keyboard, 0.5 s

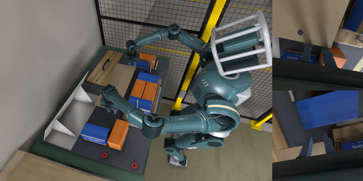R -17 852 903, 4 99 14, 96 0 -28, 30. L -136 853 490, 0 100 1, 96 0 -28, 30. Base. Camera 985, 1 79 61, 100 -1 0

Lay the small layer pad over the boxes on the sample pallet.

R> d45 r89 s14 k5 j1 L> d45 r89 s14 i1
